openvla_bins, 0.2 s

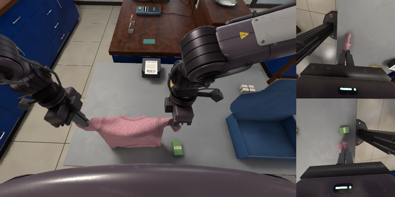R 95 81 476, 1 66 75, 0 75 -66, 2. L -217 83 476, 28 63 73, -2 -75 66, 3. Base. Head 0 57. Camera 705, 0 -54 -84

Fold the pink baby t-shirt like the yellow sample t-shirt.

128 123 145 128 128 128 0 129 122 146 127 122 129 4 128 128 128 128 128
